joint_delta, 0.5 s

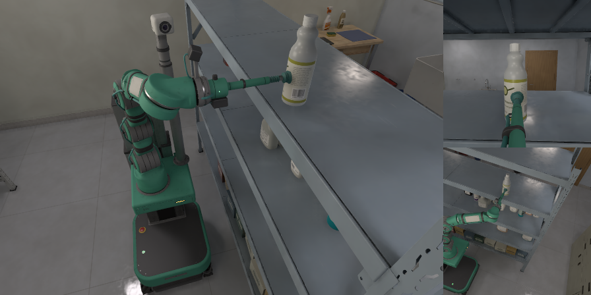R joints -17 7 -1 65 58 91 73, 470 428 470, -3 100 0, 99 3 16, 0. Torso joints 510. Camera 997 117 776, -71 19 -67, 26 96 -1

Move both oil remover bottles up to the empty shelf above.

R458484517535522440492500
